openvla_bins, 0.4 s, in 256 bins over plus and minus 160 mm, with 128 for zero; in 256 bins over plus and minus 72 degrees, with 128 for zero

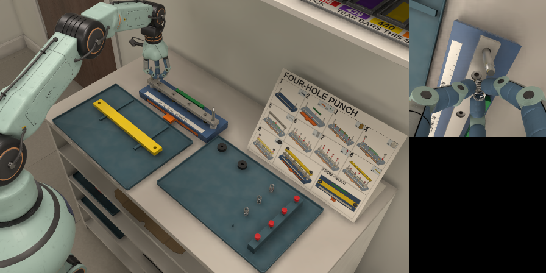R -172 -228 1616, 1 69 73, 81 -44 40, 8, tips 0 -11 146, 11 6 146, -11 6 146. Base. Camera 1125, 0 -69 -73

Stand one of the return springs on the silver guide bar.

128 139 136 134 125 131 0 128 128 128 128 128 128 128 128 128 128 128 128
